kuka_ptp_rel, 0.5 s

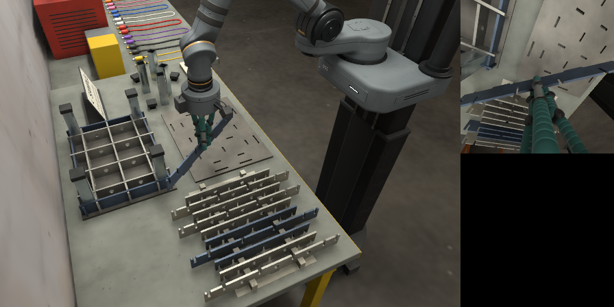R joints 11 -12 41 113 -8 30 17, 564 -18 110, 0 0 -100, -40 -92 0, 11. Torso joints 877. Base. Camera 806 684 783, -30 -65 -70, -91 42 0

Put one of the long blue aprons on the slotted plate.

PTP_REL {A1 6.88, A2 -1.22, A3 2.08, A4 -5.46, A5 -0.62, A6 4.01, A7 -26.85}
GRIP(0.3)
